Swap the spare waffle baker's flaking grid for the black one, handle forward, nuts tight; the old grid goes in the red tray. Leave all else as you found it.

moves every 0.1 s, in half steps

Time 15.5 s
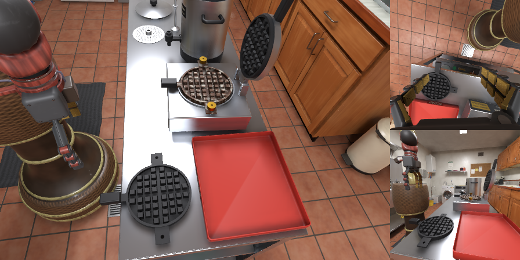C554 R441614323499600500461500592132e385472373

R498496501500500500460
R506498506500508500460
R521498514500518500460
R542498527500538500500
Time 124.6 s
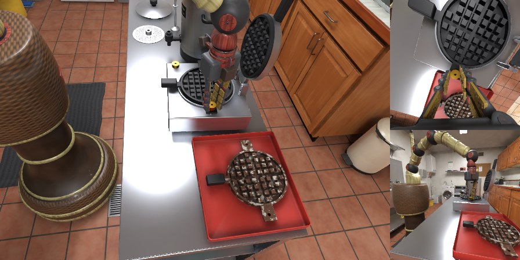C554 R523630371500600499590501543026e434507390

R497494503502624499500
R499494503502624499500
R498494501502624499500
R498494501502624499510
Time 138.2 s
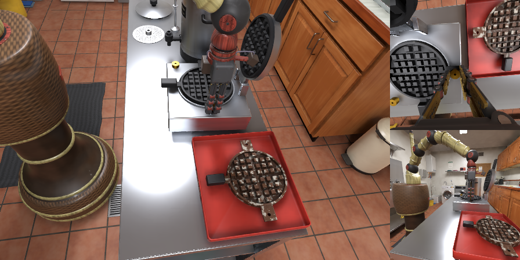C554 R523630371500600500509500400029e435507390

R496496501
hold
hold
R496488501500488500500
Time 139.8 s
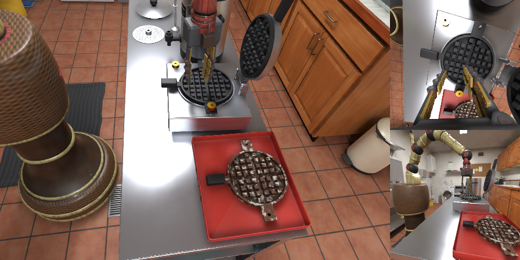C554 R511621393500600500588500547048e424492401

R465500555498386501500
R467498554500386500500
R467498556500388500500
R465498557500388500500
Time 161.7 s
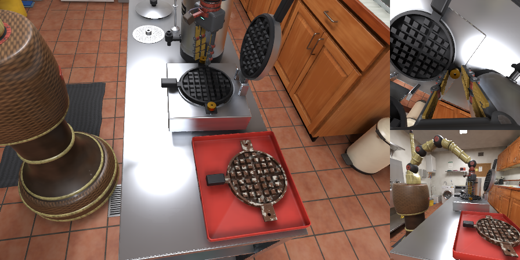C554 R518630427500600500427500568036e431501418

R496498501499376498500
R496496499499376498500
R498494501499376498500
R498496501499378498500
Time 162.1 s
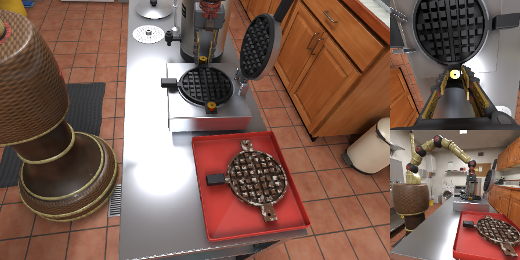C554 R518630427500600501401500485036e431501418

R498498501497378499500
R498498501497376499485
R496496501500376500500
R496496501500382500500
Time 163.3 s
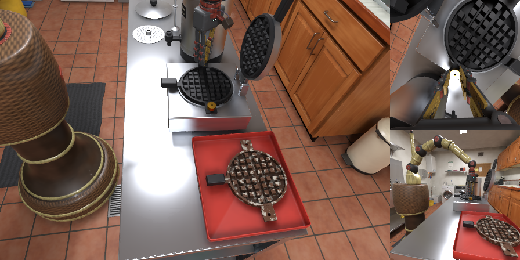C554 R518630427500600500428500431026e431501418

R496496501503624501500
R496496501500624500500
R496496501501624502500
R497496503501624502500
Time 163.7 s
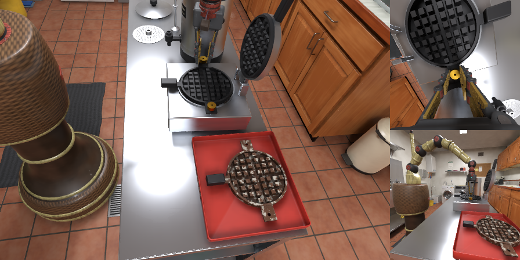C554 R518630427500600500401500514026e431501418

R497496503503624501500
R497496503502624499500
R499496503503624501500
R499496503503624501500
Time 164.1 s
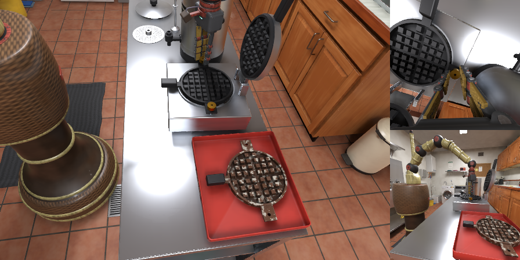C554 R518630427500600500459500591026e431501418

R499496503502624499500
R499496503502624499510
R499496503502624499500
R499496503502616499500
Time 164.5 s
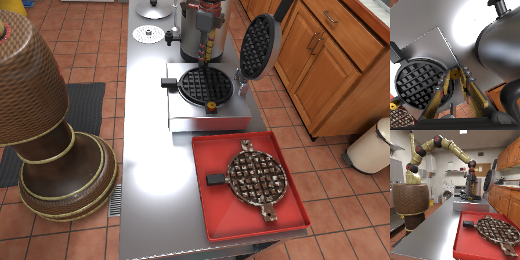C554 R518630427500600499546501589026e431501418

R499496503502582499500
R498496501502542499500
R497496499500514500500
R496496499500504500500
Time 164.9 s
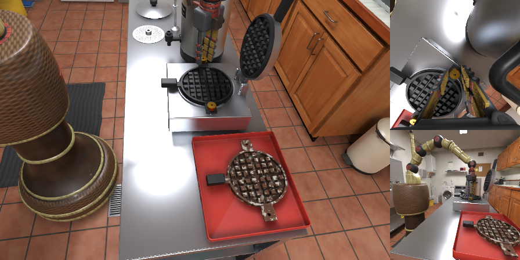C554 R518630427500600500569500572036e431501418

hold
hold
R498496501500450500500
R498496501500400500500
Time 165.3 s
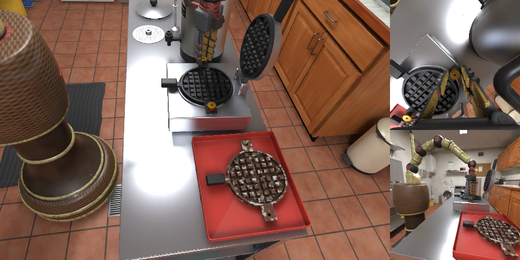C554 R518630427500600500551500586036e431501418

R498496501499378498500
R498496501499376498500
R498496501499376498500
R498496501499376498500
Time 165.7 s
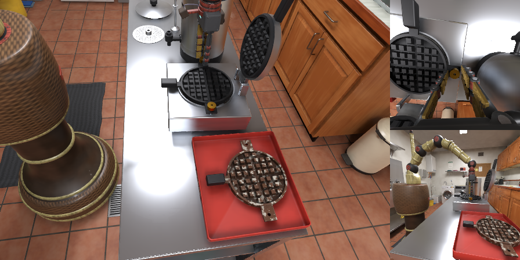C554 R518630427500600500464500593036e431501418

R497496499497376499500
R497496499497376499500
R496496501500376500500
R496496501500376500500
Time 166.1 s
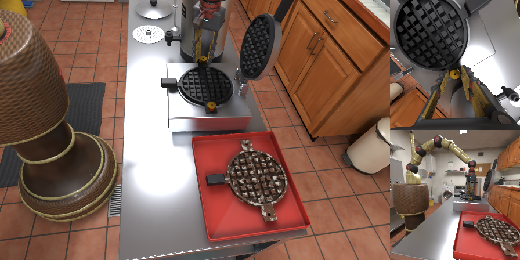C554 R518630427500600500405500530036e431501418

R498496501499376498500
R498496501499376498500
R498496501499376498500
R498496501499376498485
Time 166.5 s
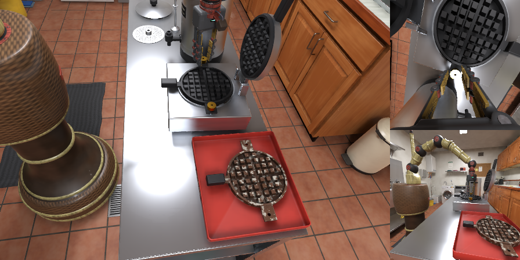C554 R518630427500600500417500444036e431501418

R496496501499378498500
R496496501499382498500
R498496501497410499500
R498496501498446501500
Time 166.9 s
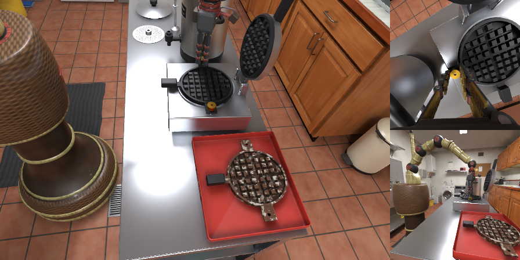C554 R518630427500600500476500403027e431501418

R498496501500482500500
R498496501502514499500
R498496501502560499500
R498496501500600500500
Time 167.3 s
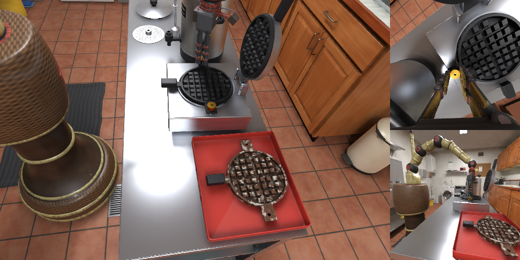C554 R518630427500600500463500407026e431501418

R498496501500620500500
R498496501500624500500
R498496501502624499500
R498496501502624499500
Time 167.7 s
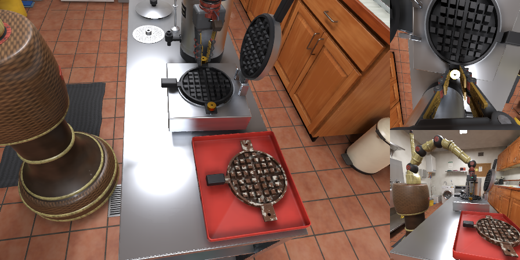C554 R518630427500600500402500480026e431501418

R498496501503624501500
R498496501501624502500
R498496501501624502500
R496496501500624500500
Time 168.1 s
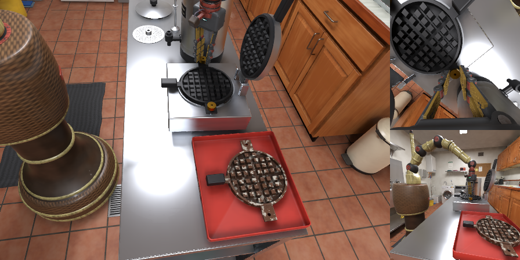C554 R518630427500600500424500564026e431501418

R496496501502624499500
R496496501502624499500
R498496501502624499500
R498496501503624501510
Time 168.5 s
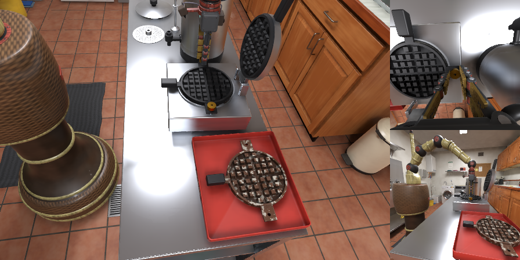C554 R518630427500600499492501600026e431501418

R499496503503624501500
R499496503502616499500
R496496501500580500500
hold
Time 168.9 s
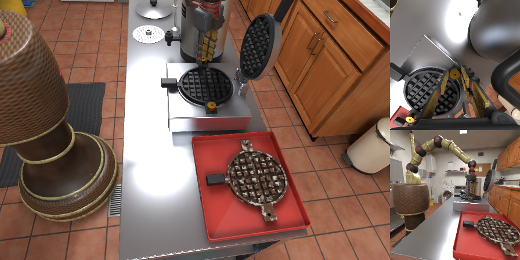C554 R518630427500600499566501575037e431501418

R496496501500466500500
R498498501500410500500
R498498501500382500500
R497496499499376498500
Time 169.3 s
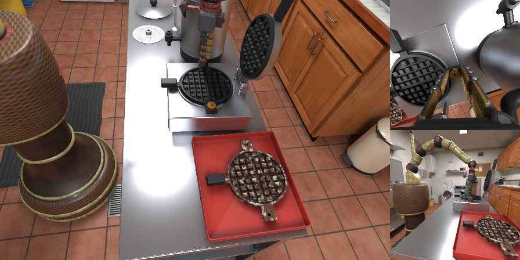C554 R518630427500600500508500600036e431501418

R497496499499376498500
R496496501500376500500
R496496501500376500500
R498496501499376498500
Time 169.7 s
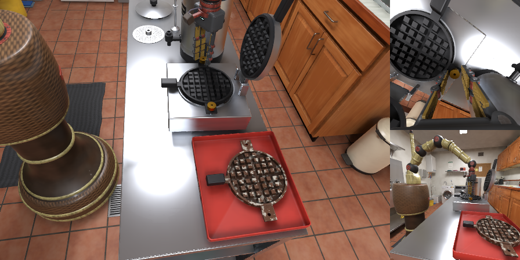C554 R518630427500600500427500568036e431501418

R498496501499376498500
R498496501499376498500
R498496501499376498500
R497496499499376498500
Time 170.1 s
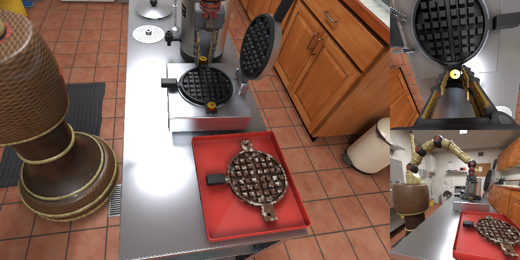C554 R518630427500600500400500497036e431501418

R498496501497376499500
R498496501497376499485
R496498501500376500500
R496496501500382500500
